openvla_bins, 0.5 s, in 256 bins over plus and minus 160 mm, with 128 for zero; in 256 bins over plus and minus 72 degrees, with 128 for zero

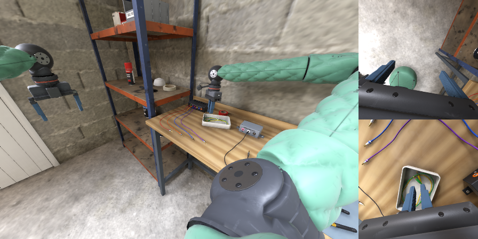R 188 -51 721, -6 93 37, -21 -38 90, 13. L -498 -30 516, 0 87 50, 63 -38 67, 110. Camera 390, 0 -87 -50

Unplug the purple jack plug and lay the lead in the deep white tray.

113 97 164 115 212 178 29 128 128 129 128 128 128 255
